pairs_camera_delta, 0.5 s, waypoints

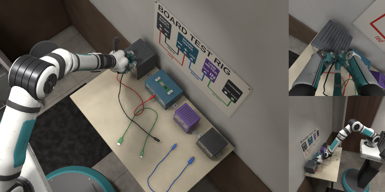R -62 -164 1375, 53 -12 84, 43 89 -15, 11, tips 0 -13 145, 11 -4 145, 7 10 145, -6 14 146, -14 -8 146. Base. Camera 1369, -1 -39 -92

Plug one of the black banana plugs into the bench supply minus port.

position x=+0 y=+2 z=+3 rotation rx=+0.1 ry=+0.5 rz=-0.2 grip=-11 thumb thumb_x=+0 thumb_y=+2 thumb_z=+0 index index_x=-3 index_y=+1 index_z=-2 middle middle_x=-2 middle_y=-3 middle_z=-2 ring ring_x=+1 ring_y=-7 ring_z=-3 little little_x=+5 little_y=+5 little_z=-2 | base forward=+0 left=+0 turn_left=+0.0
